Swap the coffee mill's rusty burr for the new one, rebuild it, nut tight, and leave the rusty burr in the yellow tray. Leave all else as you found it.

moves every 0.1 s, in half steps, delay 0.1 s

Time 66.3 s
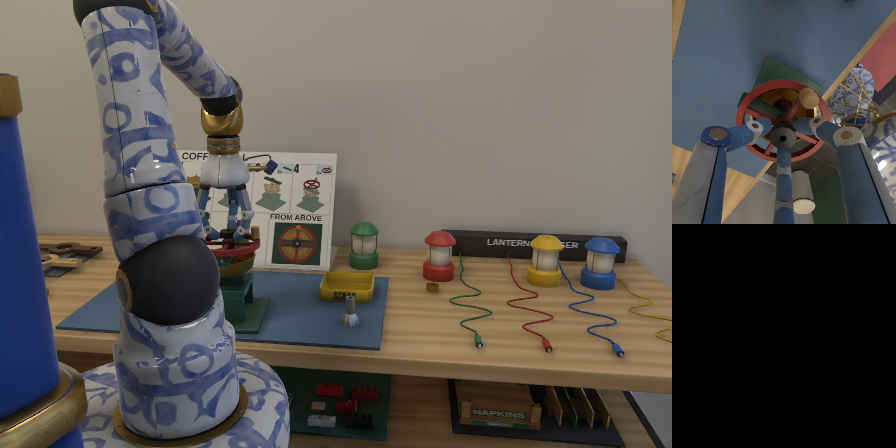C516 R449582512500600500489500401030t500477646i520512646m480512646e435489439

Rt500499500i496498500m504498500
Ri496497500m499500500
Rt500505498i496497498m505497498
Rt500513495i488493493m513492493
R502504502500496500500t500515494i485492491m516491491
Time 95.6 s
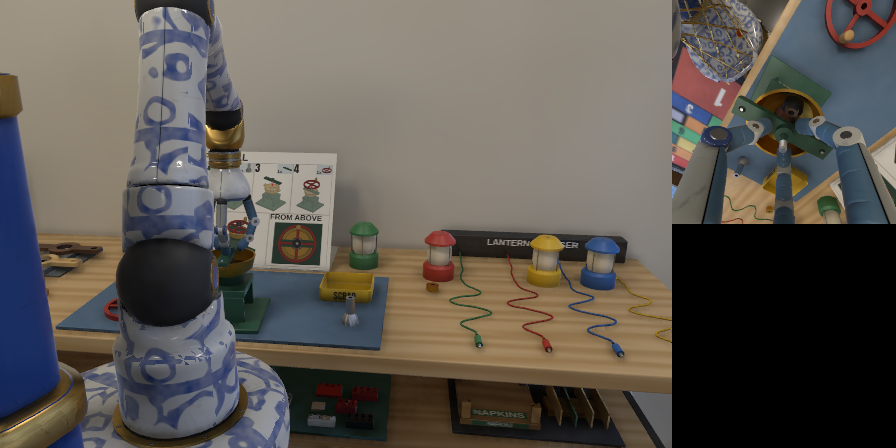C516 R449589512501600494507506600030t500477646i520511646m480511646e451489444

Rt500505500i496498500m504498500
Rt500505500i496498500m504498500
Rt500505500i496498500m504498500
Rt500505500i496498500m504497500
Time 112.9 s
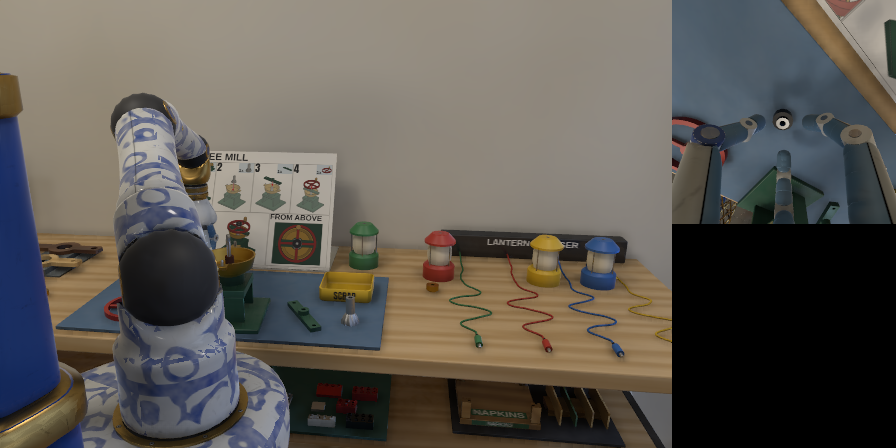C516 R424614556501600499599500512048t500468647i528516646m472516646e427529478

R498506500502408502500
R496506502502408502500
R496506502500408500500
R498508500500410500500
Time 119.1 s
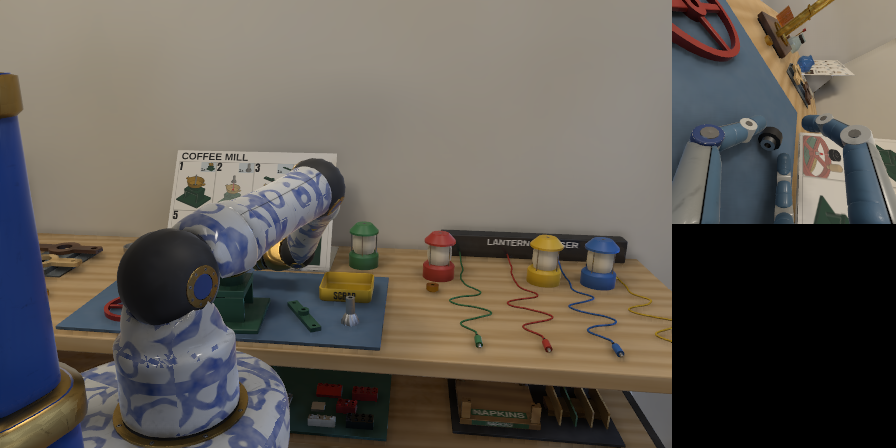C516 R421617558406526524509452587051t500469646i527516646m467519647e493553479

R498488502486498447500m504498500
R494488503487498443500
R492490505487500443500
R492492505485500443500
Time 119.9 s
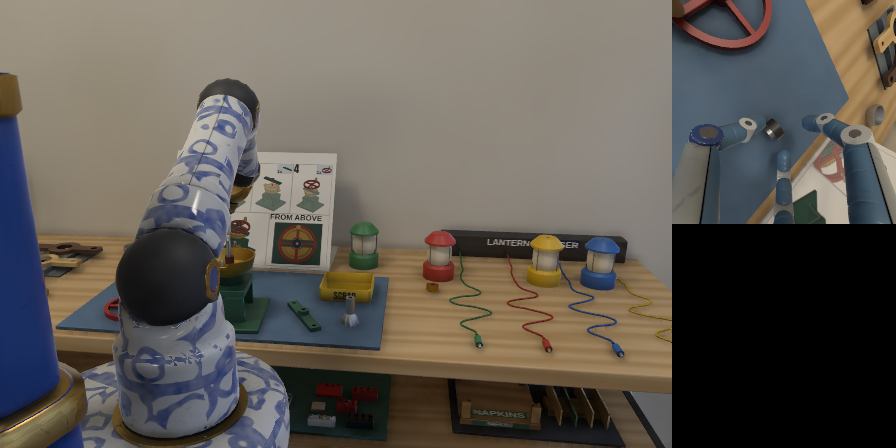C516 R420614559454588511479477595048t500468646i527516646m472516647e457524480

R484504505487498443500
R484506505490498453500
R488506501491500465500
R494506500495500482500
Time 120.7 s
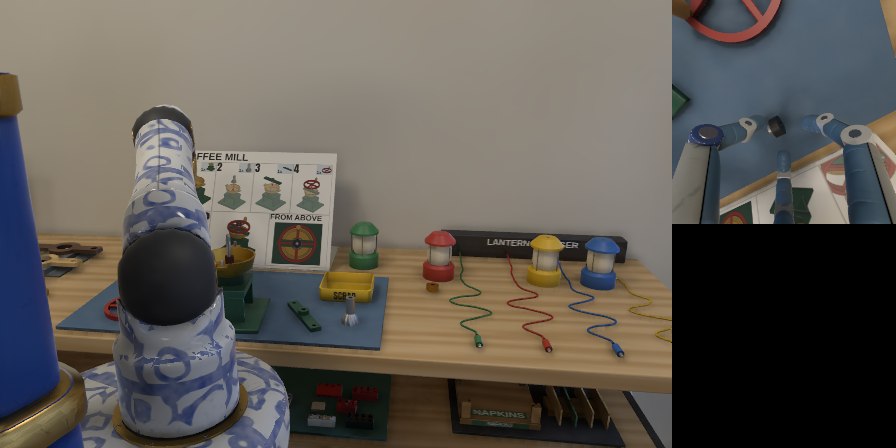C516 R416613560500600500473500596048t500468646i527516646m472516647e433534482

R504514500500502500500
R504526502500504500500
R504532502
R504534500500502500500
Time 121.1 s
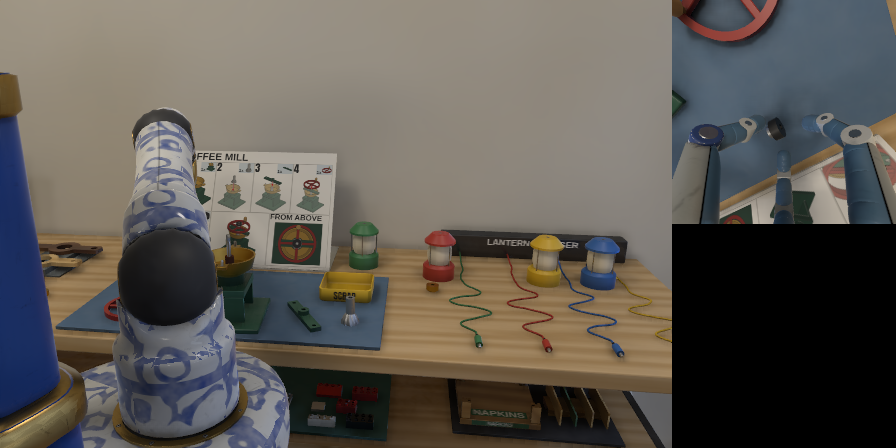C516 R416616561500600500474500597048t500468646i527516646m472516647e433536483

R502528500
R502520500
R502512498
hold
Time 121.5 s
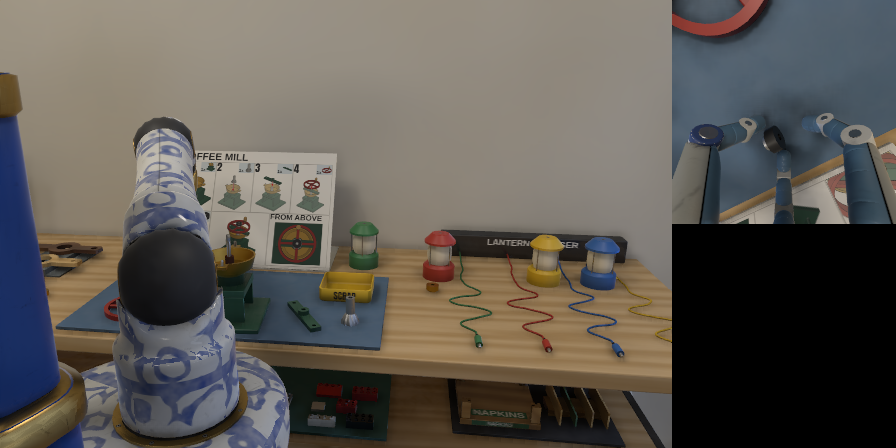C516 R416622561501600499475501597048t500468646i527516646m472516647e433539484

hold
hold
R504502500t500502500i498499500m503499500
R502502502t500504500i496498500m504497500
Ri496498500m504497500
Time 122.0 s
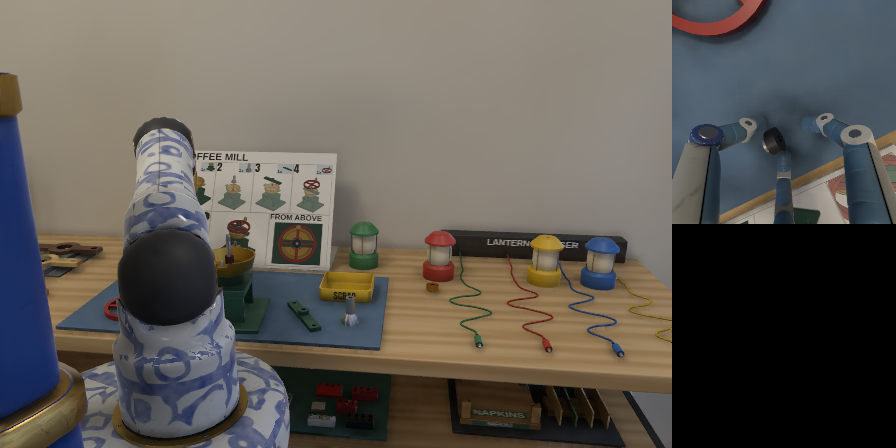C516 R416622561501600500475500597047t500468646i527516646m472516647e433539484

Rt500504500i496498500m504497500
Rt500504500i496498500m505498500
R504500498i496498500m505498500
R504494498t500504500i496498500m505498500
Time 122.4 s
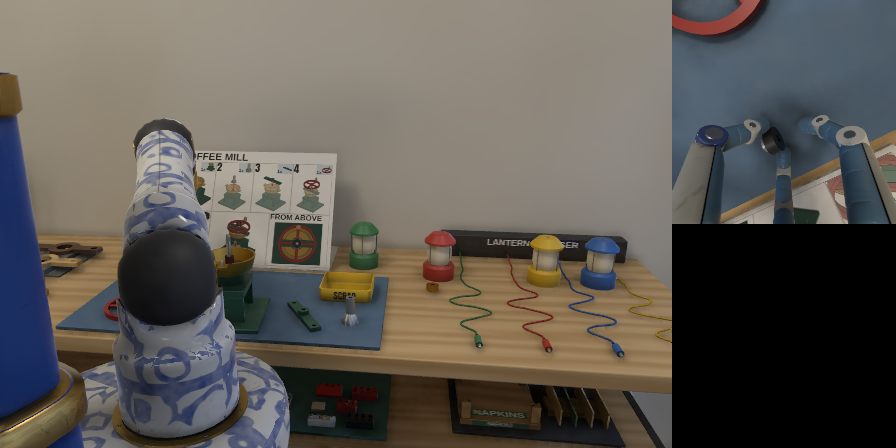C516 R416622561501600500475500597036t500474646i522513646m478513647e433539484

R504488500500500504500t500504501i496497501m505497500
R504484500505500518500t500499500i496497500m500499499
R508482499509500537500i496497500
R510482495512500547500i495497499m499499499
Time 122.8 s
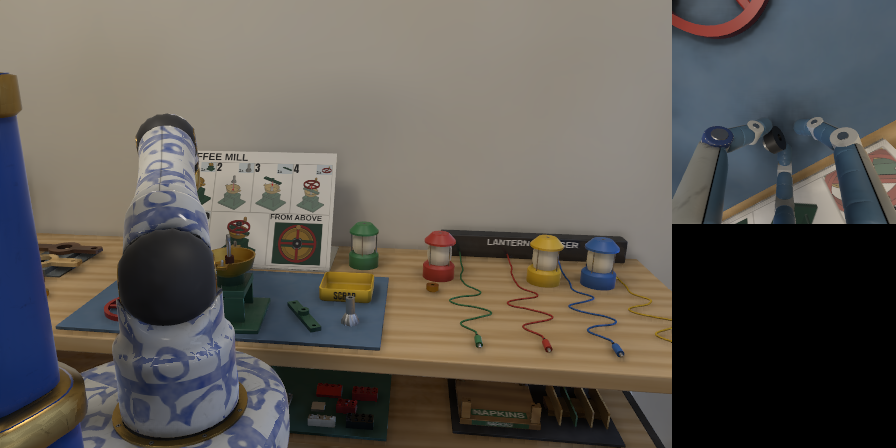C516 R416619561495600501475498597029t500475647i518510647m481512647e435535483

R510486495512500551500i495497500
R510488495512498551500e571476492
R512490495514498553500i496498500e575488492
R513496491514500553500i495497500e585504495
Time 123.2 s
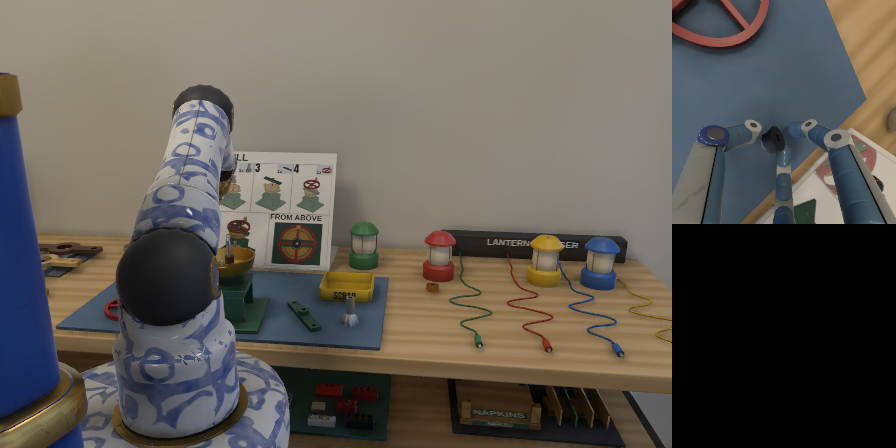C516 R416616560460591510479480596026t500474646i513507647m480511646e452526481

R515502489512500553500
R515510491514500553500i495497500
R513516493514500553500i495497500
R511518493514498553500i498499499m501500500
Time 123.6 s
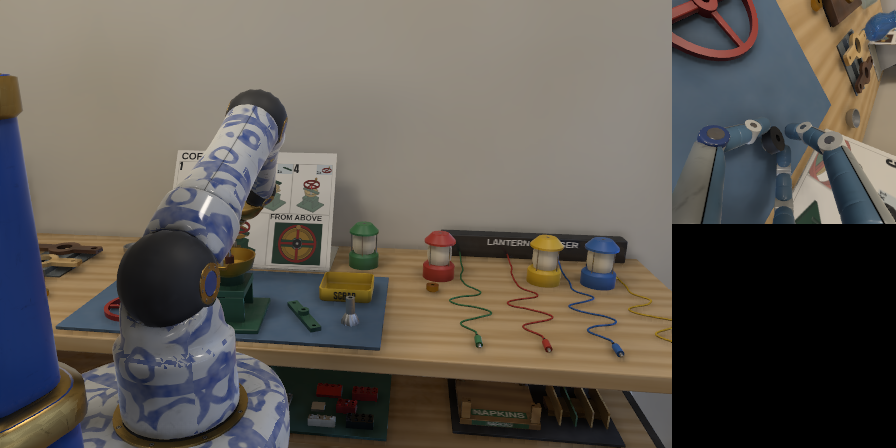C516 R417615558429568518489464593023t500474646i508505647m480511646e474530479

R510520497514500549500t500505499i495497496m507496498
R510518499509500535500t500510497i490494493m512493495
R506516500504500520500t500511496i489494492m514492493
R502514500503500512500t500510496i492496495m511491494
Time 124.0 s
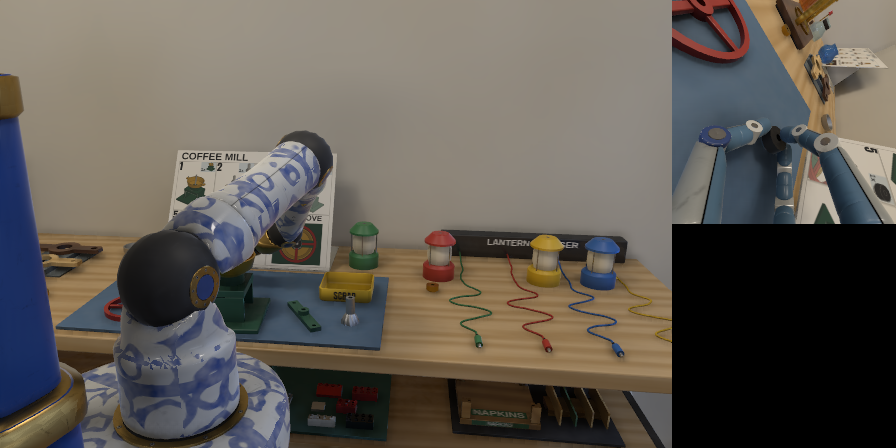C516 R418618557411540522502455589015t500476646i502501644m483511646e489545479

R504512500t500509497i495498497m509491495
Rt500507498i498499499m506492497
R500504500
hold
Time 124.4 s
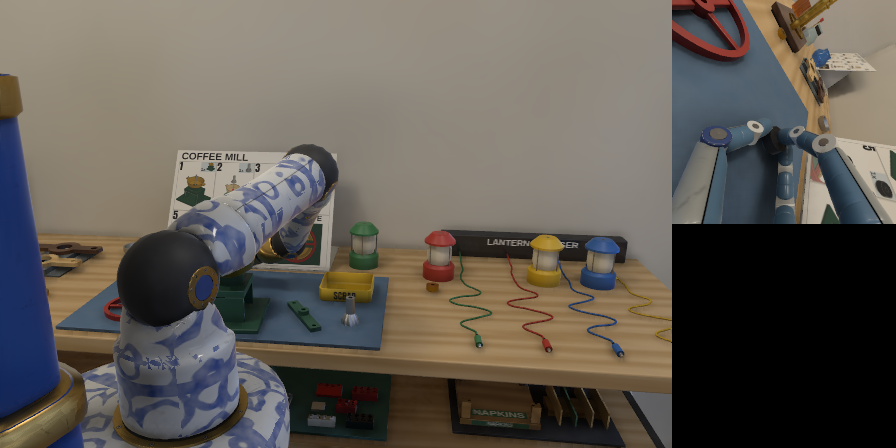C516 R418620557409535523504453588013t500476646i501500643m483512646e490550479

hold
hold
R502506502t500504499i498499499m504495498
R502508502t500499500i499500500m501500500
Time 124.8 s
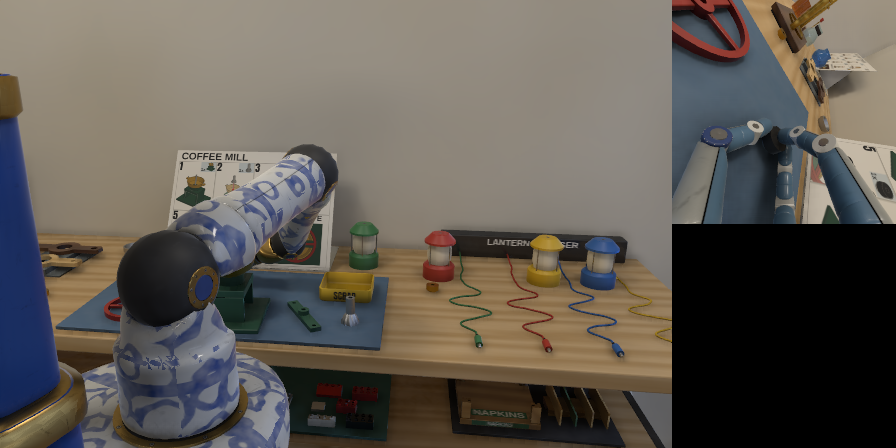C516 R418620557409535523504453588014t500476646i501500643m483511646e490550479

Ri501501500m499500500
R504504500t500499500i502501500m498501500
Rt500498500i503501500
Rt500497500i503502500m498501500
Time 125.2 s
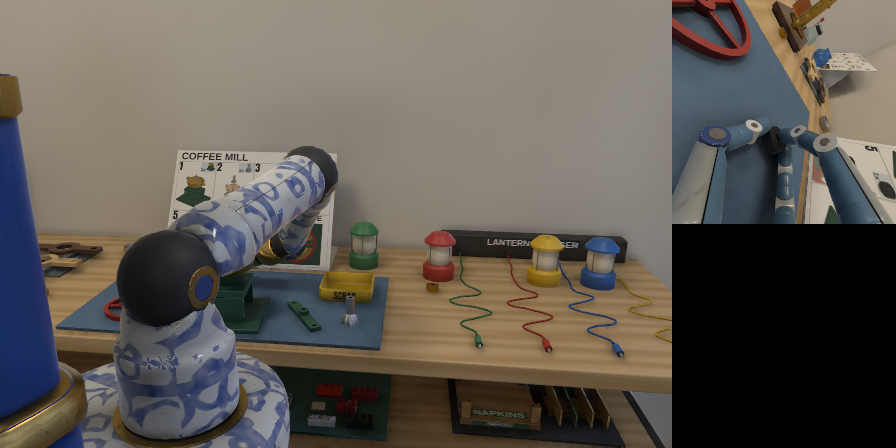C516 R418621557409535523504453588017t500474647i502501643m481513647e490550480

Rt500492500i513508502m493503500
R502500502t500491500i521512503m491504500
Rt500495500i521512503m493503500
R502498500t500499500m497501500
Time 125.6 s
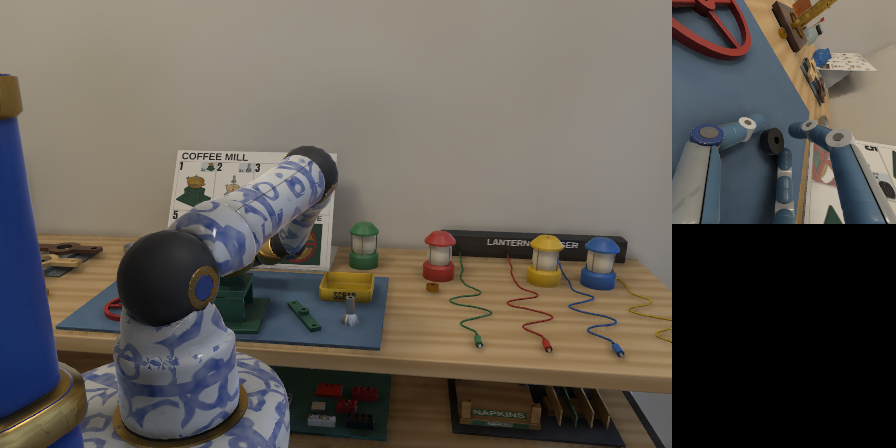C516 R418620557409535523504453588039t500466647i517509645m474516647e490550480

R506494500t500503500m499500500
R510490499i503502500
R510484499498500496500i502501500
R510476499497500490500
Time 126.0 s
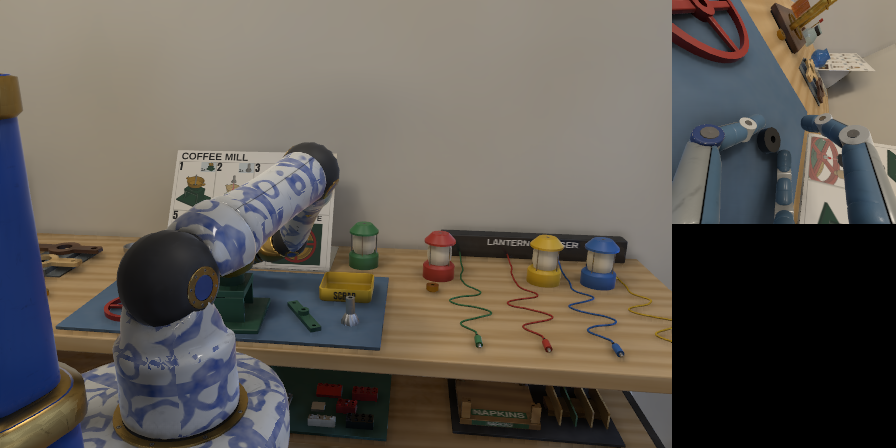C516 R419618557409536523504454589047t500468647i527515647m473516647e491549479

R508472499494500475500
R506470498489498463500
R504470500489498463500
R502474502492500469500
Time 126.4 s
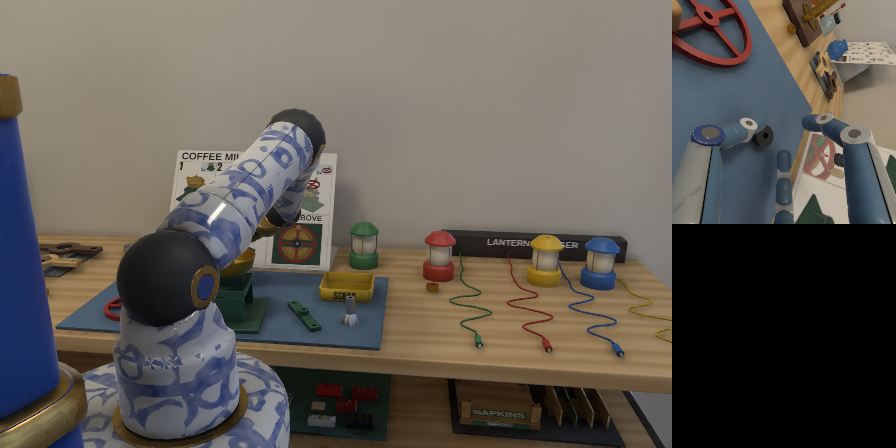C516 R421612556419555520495459591047t500468647i528516647m472516647e485536478

R504486502495500482500
hold
hold
hold
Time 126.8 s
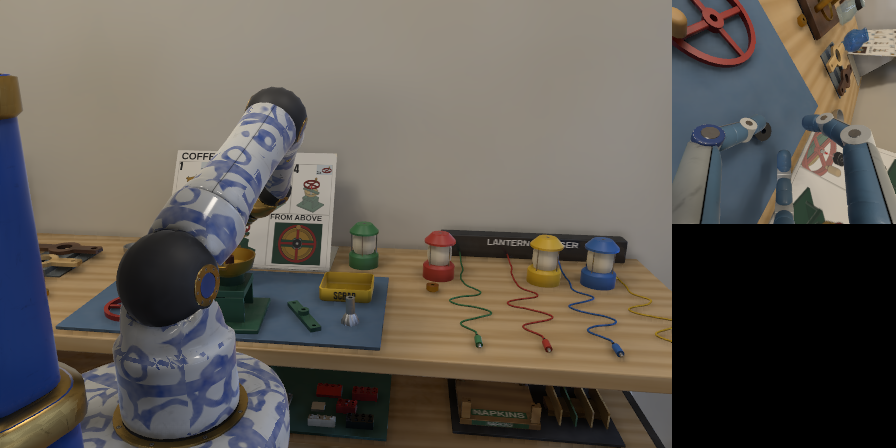C516 R421609557425564518490462592047t500468647i528516647m472516647e479527477

R502494498500500498500t500503500i497499500m502498500
R504482494500500496500t500509500i493496500m507496500
R511468485497500492500t500504499i495497499m505497499
R520458474495500488500t500516494i480489491m520489491
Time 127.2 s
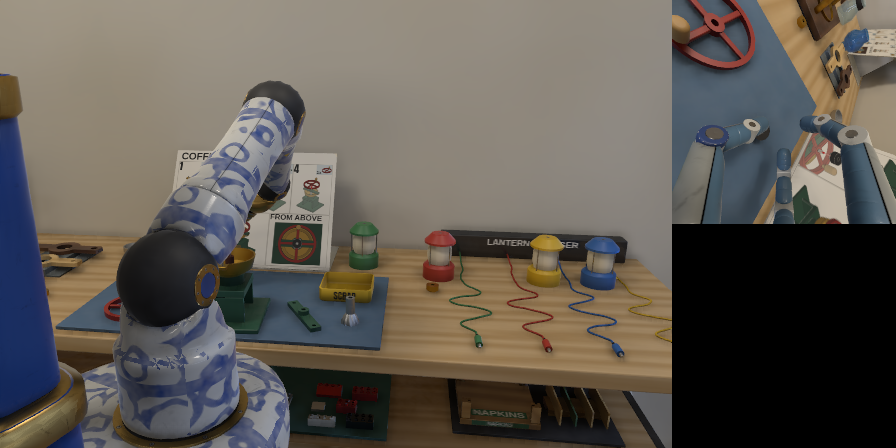C516 R422606555427566519490463592038t500474647i524514647m476514647e478525476

R527446460494502479500t500504500i497498500m503498500
R534438449490502471500i499500502m501500502
R537436441487502463500t500505499i494496498m506496498
R539438437485502459500t500521489i474485483m526485483
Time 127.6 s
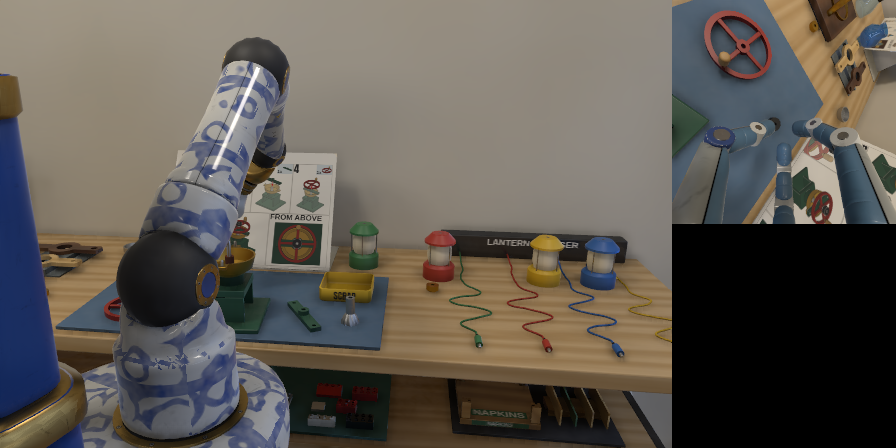C516 R428594546440579516486470594024t500479646i517510646m483510646e473509466

R541438435486502457500t500498501i503501501m497501501
R544442433484502455500
R544446429484502455500i512508507
R546452428486502457500
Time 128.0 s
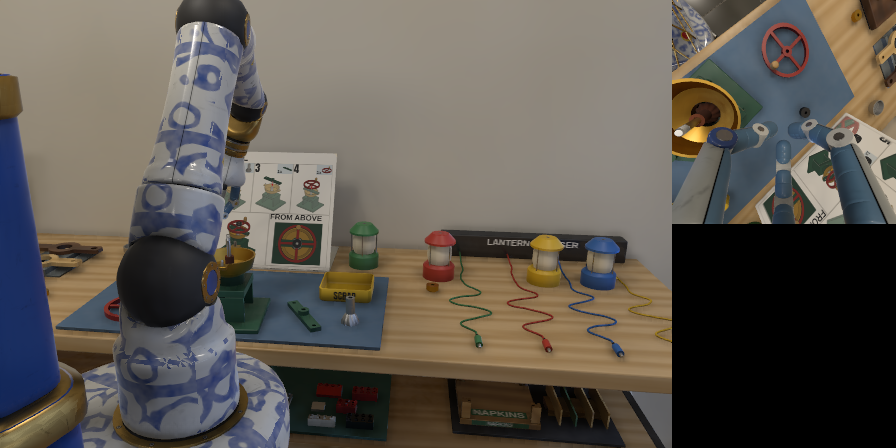C516 R437581531469595509481485597019t500481646i515508645m485508645e461494452

R548464428487502461500
R546480432489502467500
R536508447492502475500
R525530466493502483500
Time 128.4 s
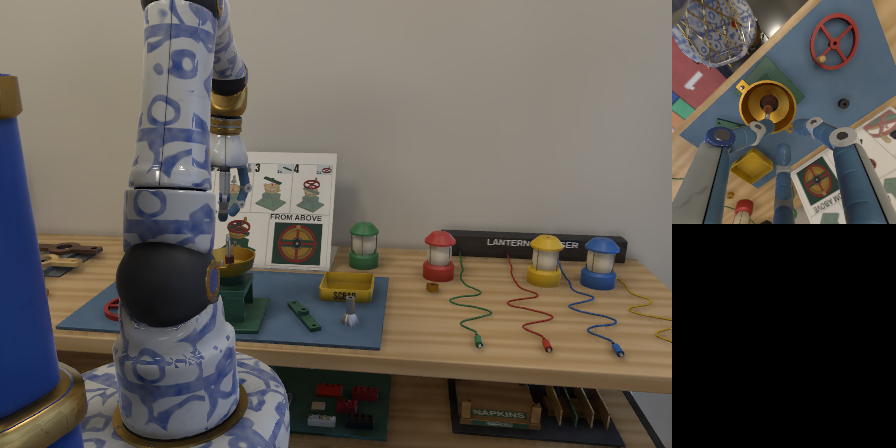C516 R447574515494600502481497598026t500479647i518510647m482510646e455487438

R513534485495500490500
R506528497
R502516500
R504506500
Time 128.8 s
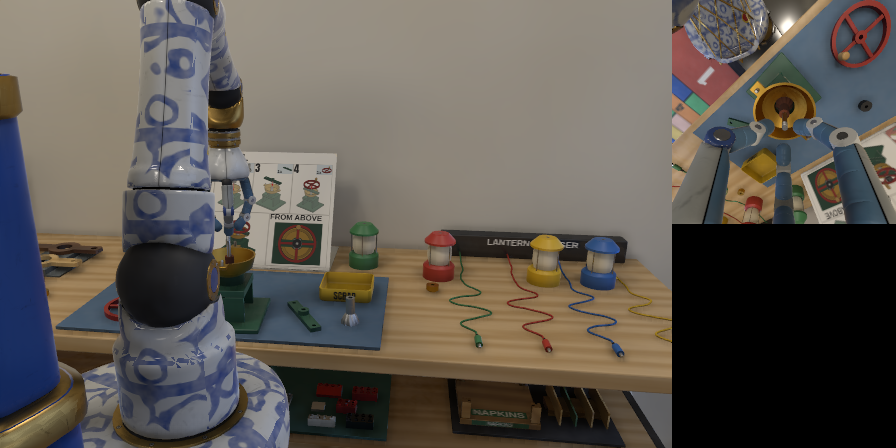C516 R449580512500600500481500598026t500479647i518510647m482510646e454486437

hold
hold
hold
R502518500
R502534500
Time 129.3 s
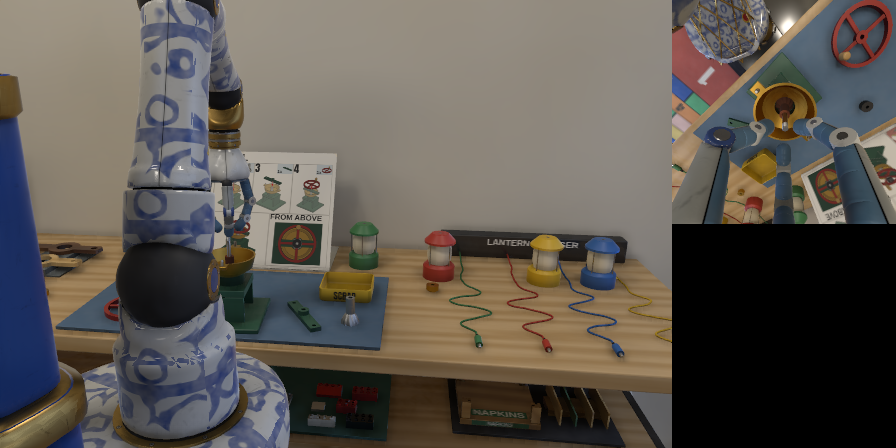C516 R449580512500600500481500598026t500479647i518510647m482510646e454486438

R502544502
R502548502
R504550502
R504544500
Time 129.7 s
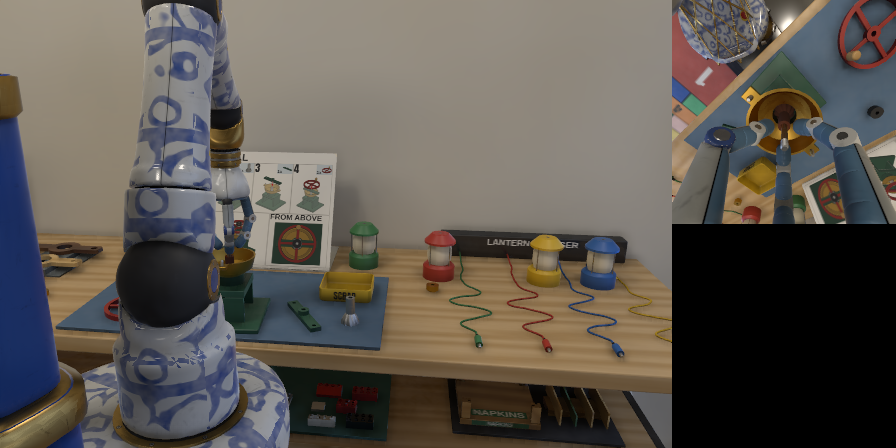C516 R449590512500600499481501598026t500479647i518510647m482510646e454488441

R504534500502502500500
R502524500
R502514500500500500500
hold
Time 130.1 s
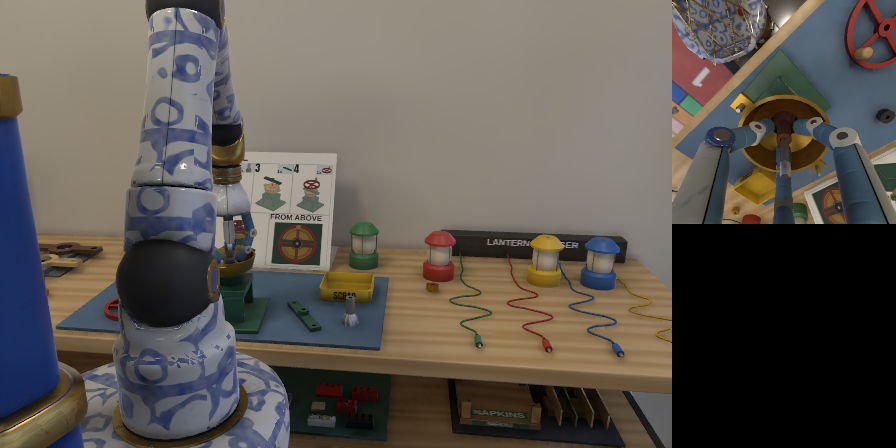C516 R449596512501600500481500598026t500479647i518510647m482510646e455489444

hold
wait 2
Rt500505500i495497500m503499501
hold
Rt500505500i495497500m504498500
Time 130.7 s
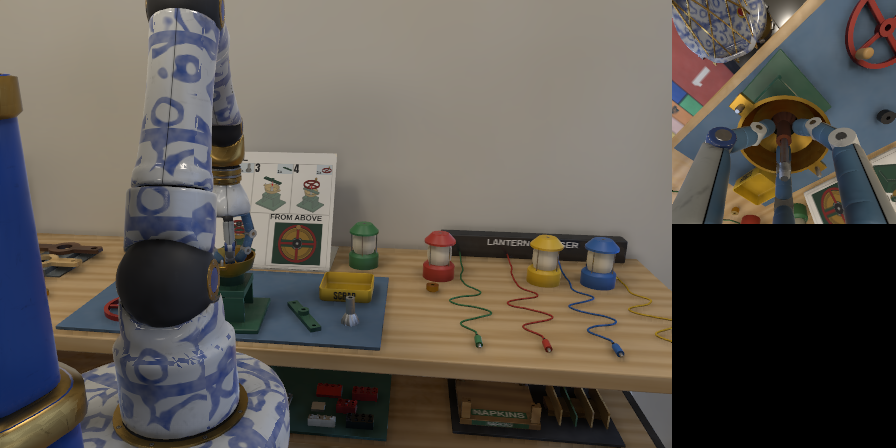C516 R449596512501600500481500598022t500481647i516509647m483510647e455490444

Rt500505500i495497500m505497500
Rt500505500i495497500m505497500
Rt500501500i499499499m505497500
Rt500503498i495498497m503498498
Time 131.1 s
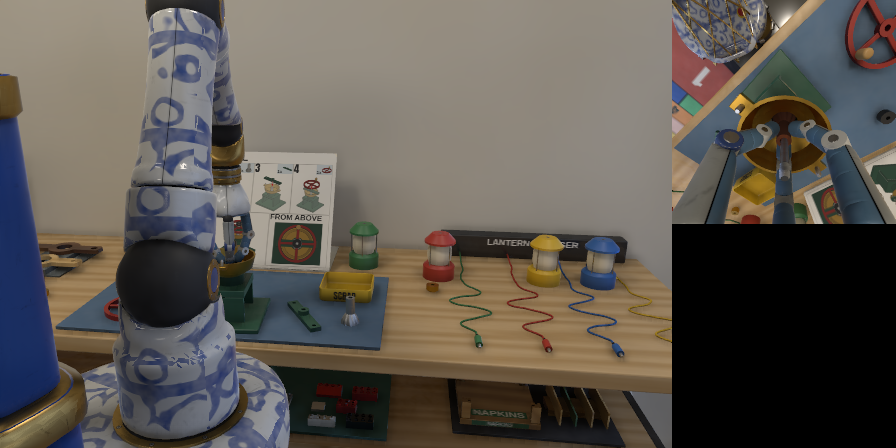C516 R449596512501600500481500598013t500485647i513507648m487508648e455490444

Rt500507496i490494494m508495495
Rt500509496i488493494m510494494
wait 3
R504496500
R504484500
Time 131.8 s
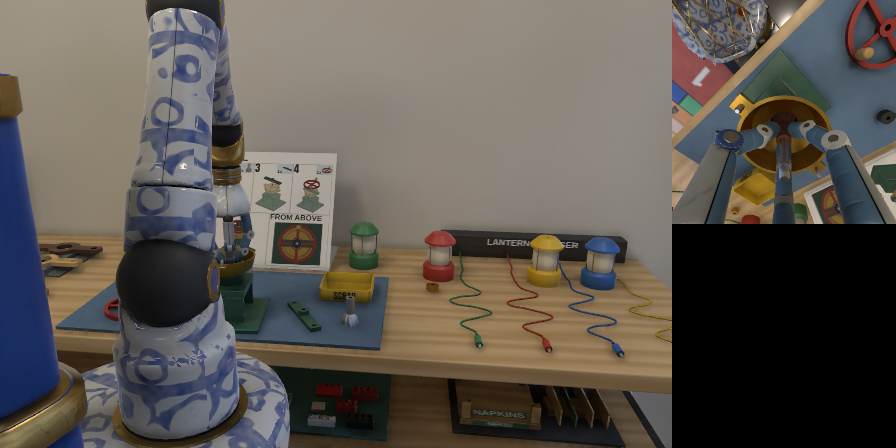C516 R449596512501600500481500598011t500486647i511507647m488507647e455490444

R504470500
R504458500
R504450502
R504448500t500509495i487491492m512493493
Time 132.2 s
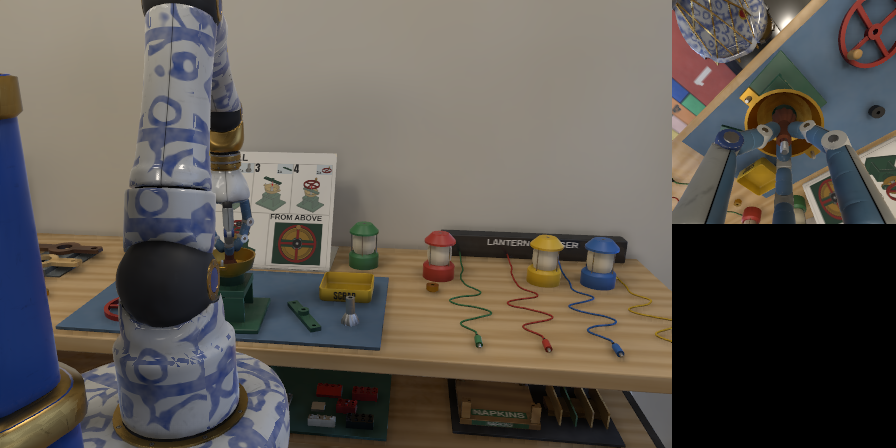C516 R449588512501600500481500598011t500486647i512507647m488507647e454488441

R504448500t500510495i486491492m513493493
R504450500t500511495i486490491m514492492
R504448502m513492492
R504450502
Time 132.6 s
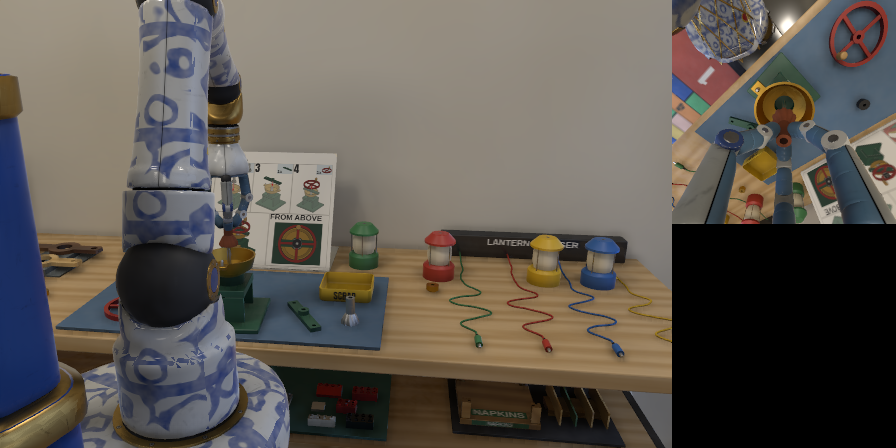C516 R449576512501600500481500598011t500486647i512506647m488507646e454486436

R521460510
R548482522500502500500
R571508534500506500500
R585528541500506500500
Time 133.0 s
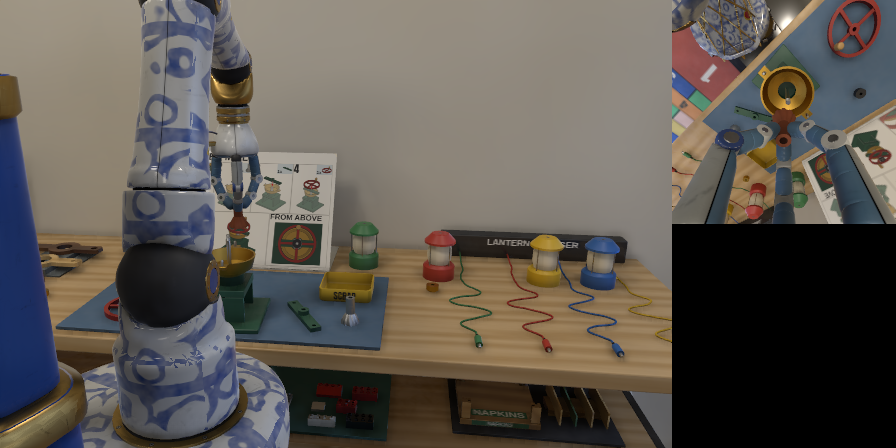C516 R456569515501600500483500599011t500486647i512506647m488507646e455486436

R591540544500508500500
R589548543500510500500
R589552543500510500500
R589556541500510500500
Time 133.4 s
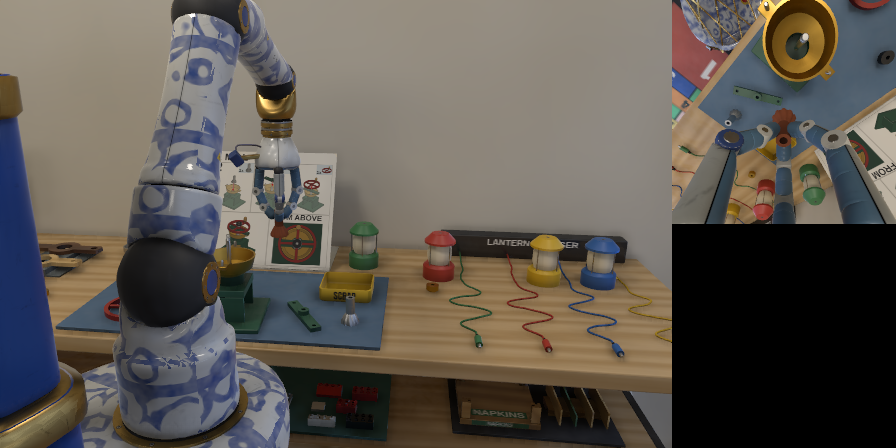C516 R475578524500600499489501599011t500486647i512506647m488507646e462492447

R587558541502510500500
R585558541502510500500
R583560539502510500500
R579564539502508500500
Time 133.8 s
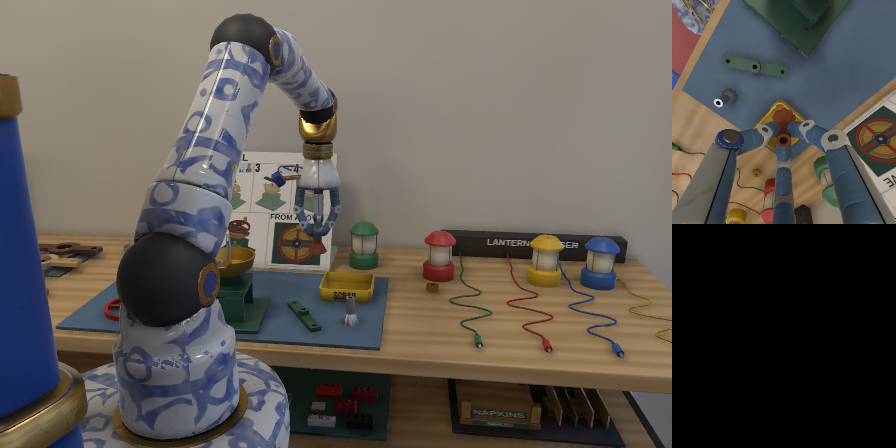C516 R493590532500600499497501600011t500486647i512506647m488507646e471502459

R569562534502506498500
R554556527502506498500
R535544517
R517534509
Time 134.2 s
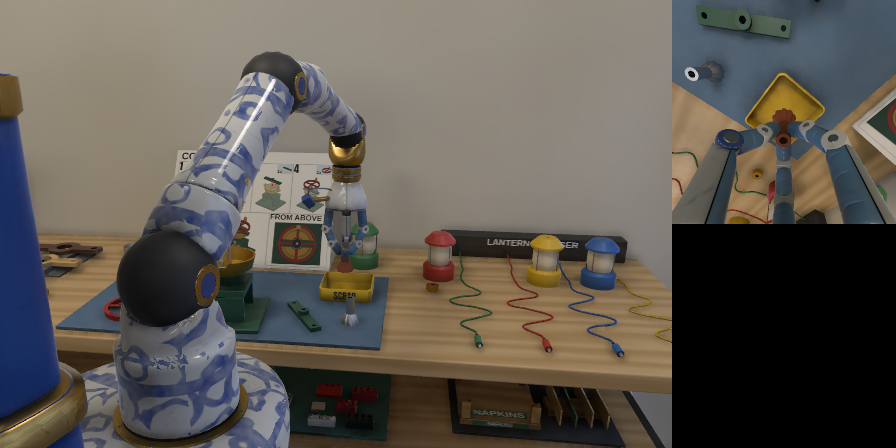C516 R506602538500600499501501600011t500486647i512506647m488507646e479514468

R506522504
R502510502500500500500
hold
hold
